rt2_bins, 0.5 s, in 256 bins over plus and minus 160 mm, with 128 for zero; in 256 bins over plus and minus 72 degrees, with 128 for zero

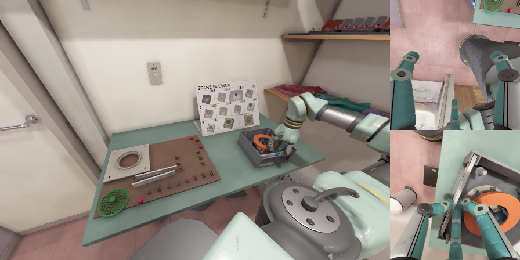R 151 -636 83, -1 4 -100, 77 -63 -3, 1, tips 0 -11 146, 7 3 146, -3 5 143. L 319 265 347, 0 0 -100, 22 -98 0, 142, tips 0 82 147, 71 -41 147, -71 -41 147. Base. Head -42 36. Camera 88 -60 528, 60 -54 -59, -67 -74 0

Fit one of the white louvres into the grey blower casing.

0 128 128 97 128 128 128 224 128 128 128 128 129 129 128 128 128 128 128 128 128 128 128 0 128 128 128 128 128 128 128 128 128 128 128 128 128 128
